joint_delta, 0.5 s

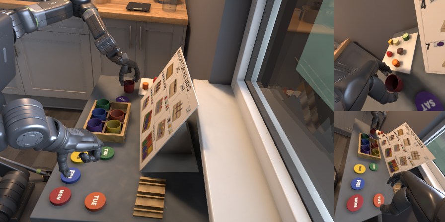R joints 128 85 -112 110 112 -62 -29, 442 -346 141, 0 0 -100, 64 77 0, 62, tips 15 8 124, 24 85 126, 6 85 126, -10 40 66, -21 39 59. L joints 113 49 -115 115 56 -85 112, 519 265 53, 0 0 -100, -75 -66 0, 57, tips 15 -11 124, 24 -83 126, 6 -82 126, -10 -40 66, -21 -39 59. Torso joints 180. Base. Camera 597 -821 641, 8 82 -56, 100 -5 8

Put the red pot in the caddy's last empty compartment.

Rt500499500i500500500m500500500r500500500l500500499 L489497498497488505507486t500495500i500510500m500508500r500500500l500500499 B500500500
